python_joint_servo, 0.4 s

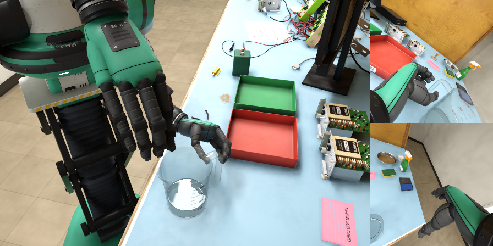R joints 111 17 -83 78 -107 88 -120, 553 9 1297, 0 0 -100, 100 0 0, 96, tips 15 -12 123, 21 106 124, 4 106 125, -13 107 122, -28 104 102. L joints -27 11 -13 128 -59 -45 144, 432 229 1002, 93 -24 -29, -25 -97 0, 31, tips 15 -24 124, 21 -70 125, 4 -70 125, -12 -70 122, -27 -73 109. Torso joints 372. Camera 866 -110 1557, -67 39 -63, 51 86 -1
right.servo_j([1.931, 0.291, -1.449, 1.356, -1.865, 1.537, -2.090])
right.gripper.move(0.096)
right.move_thumb(0.015, -0.012, 0.123)
right.move_index(0.021, 0.106, 0.124)
right.move_middle(0.004, 0.106, 0.125)
right.move_ring(-0.013, 0.107, 0.122)
right.move_little(-0.028, 0.104, 0.102)
left.servo_j([-0.473, 0.186, -0.222, 2.231, -1.033, -0.790, 2.519])
left.gripper.move(0.031)
left.move_thumb(0.015, -0.024, 0.124)
left.move_index(0.021, -0.070, 0.125)
left.move_middle(0.004, -0.070, 0.125)
left.move_ring(-0.012, -0.070, 0.122)
left.move_little(-0.027, -0.073, 0.109)
torso.move(0.372)

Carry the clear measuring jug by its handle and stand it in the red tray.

left.servo_j([-0.401, 0.202, -0.250, 2.185, -1.022, -0.834, 2.530])
left.move_middle(0.004, -0.069, 0.125)
left.move_little(-0.027, -0.072, 0.109)
